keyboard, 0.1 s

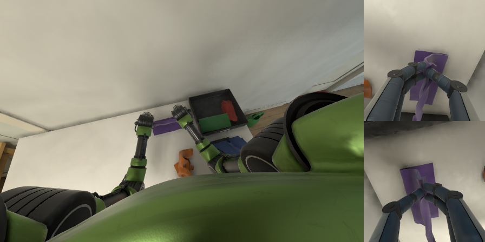R -25 823 419, 0 100 4, 20 4 -98, 0, tips 0 -9 145, 12 6 146, -12 6 146. L -226 822 363, -2 100 3, -34 -4 94, 0, tips 0 10 145, 12 -4 147, -12 -4 146. Base. Camera 955, 0 90 44, 100 0 0

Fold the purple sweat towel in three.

R> d3 f8 s11 i1 j1 L> d3 f9 s12 i1
